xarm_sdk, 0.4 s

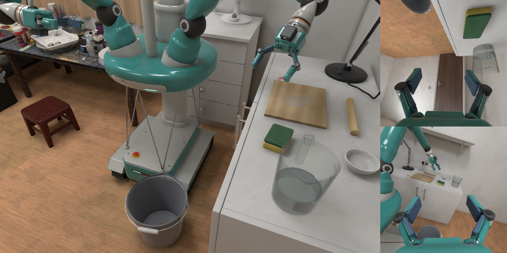R 444 -44 1007, -10 99 -7, 95 11 29, 96. L 332 540 910, 67 -31 -68, 38 92 -5, 92. Camera 1038 576 1254, -72 -29 -63, -37 93 0
right.set_servo_cartesian([443.8, -43.6, 1007.1, 103.6, -72.7, 172.6])
right.set_gripper_position(850)
left.set_servo_cartesian([332.4, 539.7, 910.0, -175.6, 47.2, 160.9])
left.set_gripper_position(815)

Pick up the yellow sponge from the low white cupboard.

right.set_servo_cartesian([443.7, -43.5, 1007.1, 103.6, -72.7, 172.7])
left.set_servo_cartesian([370.5, 595.6, 853.4, -188.5, 26.0, 164.6])
